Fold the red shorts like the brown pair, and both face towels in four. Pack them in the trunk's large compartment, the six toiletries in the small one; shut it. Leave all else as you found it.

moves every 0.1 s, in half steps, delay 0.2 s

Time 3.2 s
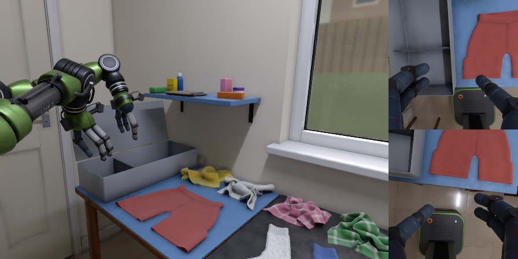C513 R423557419525594522583490446058t500462645i512538646m488538646e412524315 L439552465510597522565511425065t500540646i512459647m488459647e357517413

R412448459508516532500t500503500i500497500m500497500 L481472456486478489500t500495500i500505500m500505500
R431458467507512526500t500513497i500489498m500489498 L485478465489484491500i500505500m500505500
R456474477t500495501i500501500m500501500 L489486478494490495500t500495499i500504499m500504499
Ri500501501m500501501 Lt500487497i500510498m500510498
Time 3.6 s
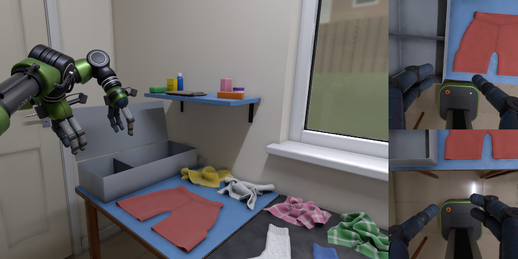C513 R411550414513596524579505438045t500470645i512532646m488532646e412524309 L437548459513598518574503432055t500536646i512464647m488463647e353519410

L498496496t500500499i500501500m500502500
R498498499499500502500 Lt500503501
Ri500501500m500501500 Lm500497501
Lt500503501
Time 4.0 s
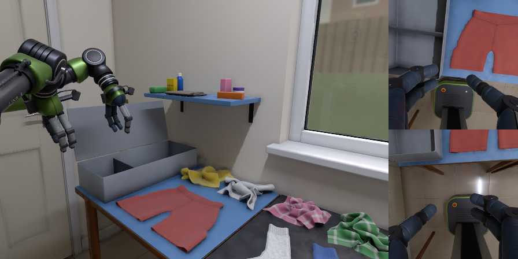C513 R407547412508596525577510437049t500466645i512533647m488533647e412523305 L436547457514598516576500435045t500531645i512469646m488469646e351520408

hold
hold
hold
R497498497 L497498497
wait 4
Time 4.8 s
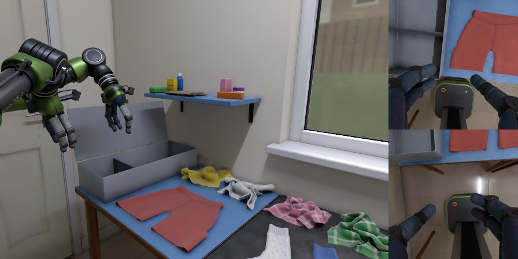C513 R407547412508597525577510437050t500466645i512533647m488533647e412523306 L436547457514598516576500435049t500534646i512467647m488468647e351520408

B504498500
B513494500
B526488500
B538483500
B546478500
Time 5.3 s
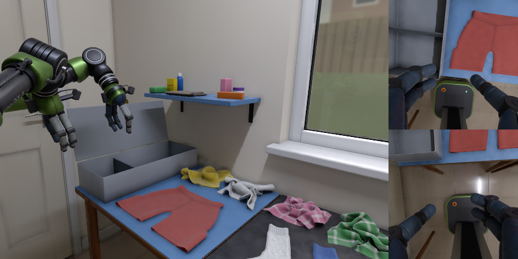C513 R409547413509597525577509437050t500466645i512533647m488533647e417523308 L438547458514598516576500435049t500534646i512467647m488468647e356520411

B550476499
B551476499
B547479500
R491498495 B539482500
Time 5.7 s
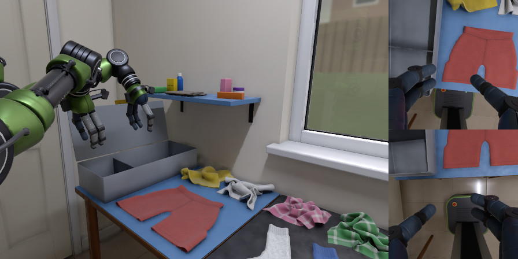C513 R427547421508597524577510437050t500466645i512533647m488533647e432523315 L456547466514598516576500434049t500534646i512467647m488468647e372520417

B527487500
B514493500
hold
hold
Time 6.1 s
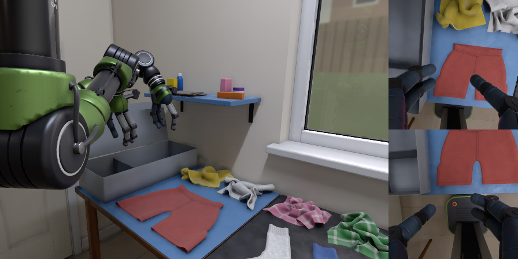C513 R445548429508597524577510437050t500466645i512533647m488533647e449523322 L474547474513598516576501434049t500534646i512467647m488468647e388520425

hold
hold
hold
hold
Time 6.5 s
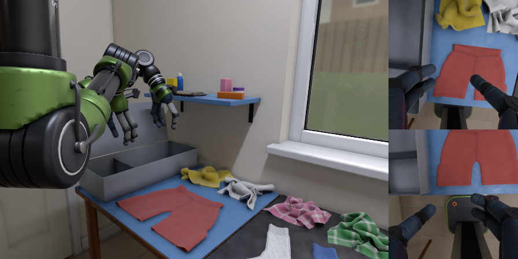C513 R444547428508597525577510437050t500466645i512533647m488533647e450523322 L473547473514598516576500434049t500534646i512467647m488468647e389520425

hold
hold
hold
hold
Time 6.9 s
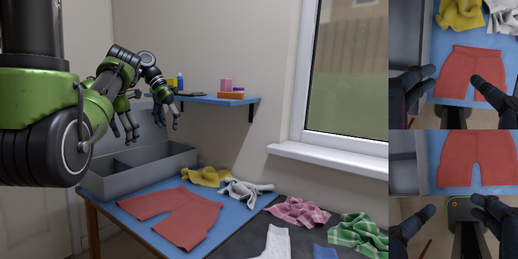C513 R446547429508597524577510437050t500466645i512533647m488533647e450523323 L475547474513598516576500434049t500534646i512467647m488468647e389520425

hold
hold
hold
L498500499
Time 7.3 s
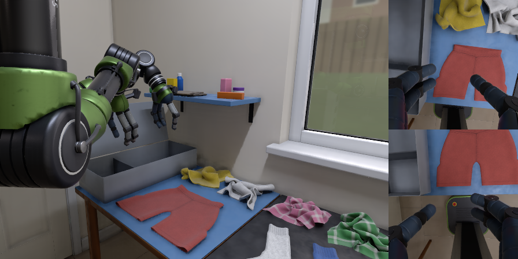C513 R445547429508597525577510437050t500466645i512533647m488533647e450523322 L474547474514598516576500434049t500534646i512467647m488468647e389520425

R497506497e500508500 L497506497e500508500
R497518497e500520500 L497518497e500520500
R497536497e500536500 L498534499e502536501
R498552499e500548500 L498550499e500548500
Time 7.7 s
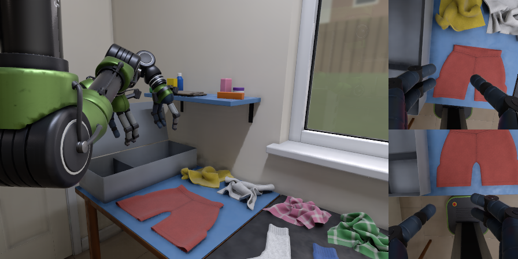C513 R445548429508597525577510437050t500466645i512533647m488533647e450524322 L474548474514598516576500434049t500534646i512467647m488468647e389521425

R500566500e500554497 L500566500e498556499
R500566500e500556497 L500566497e498558499
R500562497e498556499 L500562497e500558500
R500556497e500558500 L498556496e500558500
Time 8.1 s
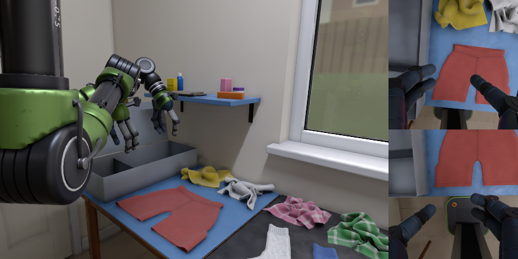C513 R445556429508597524577510437050t500466645i512533647m488533647e450532322 L474556474513598516576500434049t500534646i512467647m488468647e389529425

R497556497e500558500 L497556497e502558501
R498556499e499558502 L498556499e502558501
R498556499e500558503 L498556499e502558501
R498558499e500558500 L498556499e502558501
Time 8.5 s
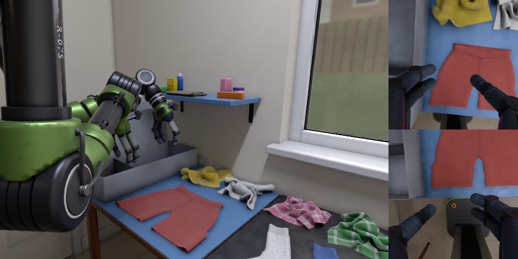C513 R445566429508597525577510437050t500466645i512533647m488533647e450541322 L474565474514598516576500434049t500534646i512467647m488468647e389538425

R498558499e500558500 L498558499e502558501
R498556499e500558500 L498556499e502558501
R498556499e500558500 L498556499e502558501
R498554499e500558503 L498554499e502558501
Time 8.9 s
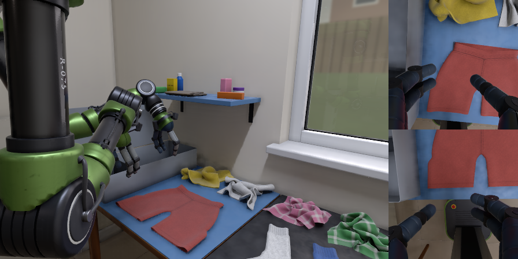C513 R445575429508597525577510437050t500466645i512533647m488533647e450550322 L474575474513598516576500434049t500534646i512467647m488468647e389547425

R498548499e499558504 L498546499e503556503
R498534499e501550506 L498534499e505548504
hold
R498508499
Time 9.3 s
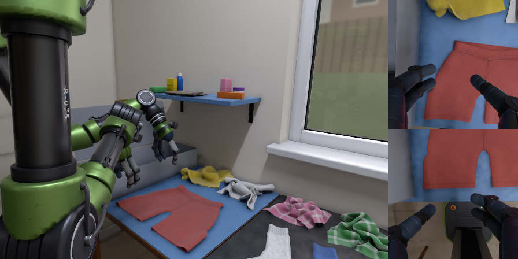C513 R445582429508597525577510437050t500466645i512533647m488533647e450557322 L474582474513598516576500434049t500534646i512467647m488468647e389554425

hold
hold
hold
R495516509497500500500t500501500i500498500m500498500 L509506505t500498500i500502500m500501500
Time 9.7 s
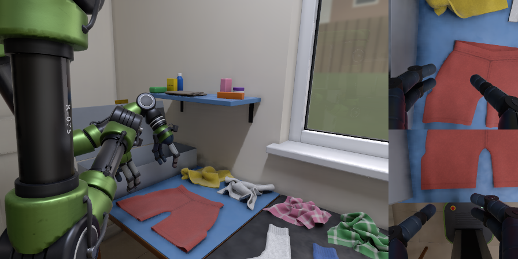C513 R445585429508597525577510437050t500466645i512533647m488533647e450561322 L474584474514598516576500434049t500534646i512467647m488468647e389557425

R491532521t500504500i500497500m500497500 L521512512499500502500t500495499i500504499m500504499
R487548536494500501500t500514497i500489498m500489498 L530520517497500503500t500496500i500503500m500503500
R483556543494500501500t500505500i500495500m500495500 L536526519496500502500t500493498i500506499m500506499
R482558550493502502500i500498500m500498500 L535534518496500502500t500484495i500513497m500513497
R482558555493502502500t500506499i500494499m500494499 L533538516496500502500t500498500i500501500m500501500
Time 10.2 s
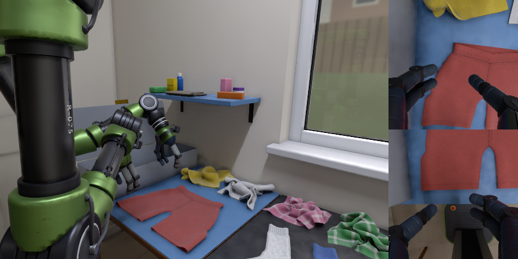C513 R444590432508597522577508437037t500473644i512527646m488527646e451561327 L477587476512598515576501435043t500530645i512470646m488470646e393556428

R481556562t500499500i500501500m500501500 L530548514t500489498i500508499m500508499
R480554566t500505499i500496499m500496499 L527554511t500507503i500497502m500496502
R481548562t500496501i500502501m500502501 L522562508t500505502i500498501
R487544551 L515564504
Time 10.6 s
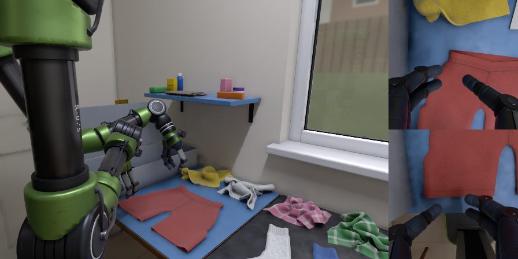C513 R441598440507598519576507436030t500476644i512524646m488524646e451562333 L482592478511598513576500434029t500522644i512476645m488476645e396554430

R491536534t500497501 L509566502
R494530521 L504562498
R497518510 L501546498
hold
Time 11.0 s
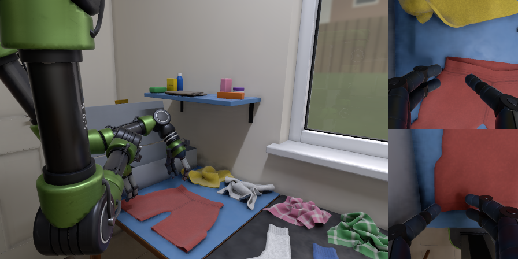C513 R439606449507598518576506436035t500473645i512525647m488525647e450562342 L485603480511599513576500434036t500527646i512474646m488474647e397554431

hold
hold
R498500499
hold
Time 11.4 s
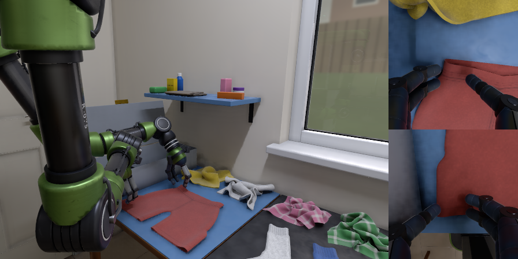C513 R438608450507598519576507436035t500473645i512526647m488526647e450562342 L485608480511598513576500434036t500527646i512474646m488474647e397554431

hold
R498502499 L500500497
L500504497
L501506498
R500502500 L500506500
L500506500
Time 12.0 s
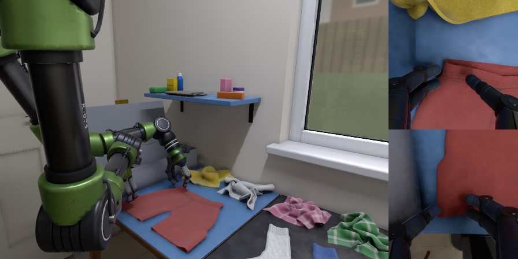C513 R438608450507598519576507436035t500473645i512526647m488526647e450562342 L485608480512598513576500435036t500527646i512474646m488474647e397554431

R500502500 L500506500
R500502497 L500506500
R500502497 L500506500
R500504497 L500506500
